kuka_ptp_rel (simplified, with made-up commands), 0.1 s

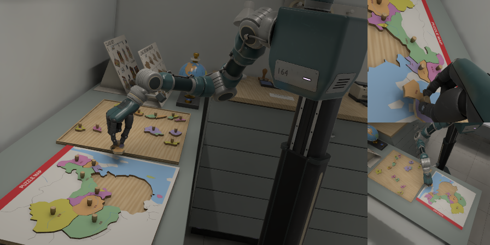R joints -28 36 26 115 45 -60 -4, 373 -396 81, 0 0 -100, 100 -1 0, 1, tips 15 36 125, 16 59 126, 7 44 65, -10 42 57, -22 41 52. Torso joints 777. Base. Camera 959 545 564, -64 -70 -33, -76 63 14

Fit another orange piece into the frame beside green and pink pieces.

PTP_REL {A1 4.56, A2 2.42, A3 -5.35, A4 -1.92, A5 3.26, A6 -0.03, A7 -4.23}
GRIP(0.0)
